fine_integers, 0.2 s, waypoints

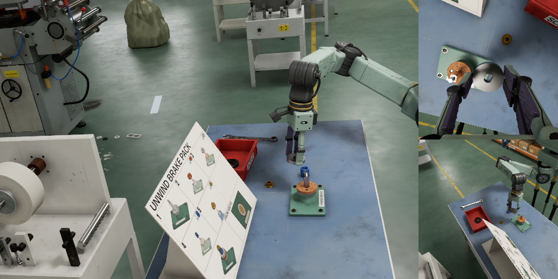R 632 156 123, 12 4 -99, 38 -92 1, 53. Base. Camera 452 1423 830, 29 -85 -44, -96 -26 -13
63165,15643,12283,-30607,-6130,-2023,5294,0,0,0

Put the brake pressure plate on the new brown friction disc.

61136,19590,13583,-30366,-7611,-676,4509,-6,8,0
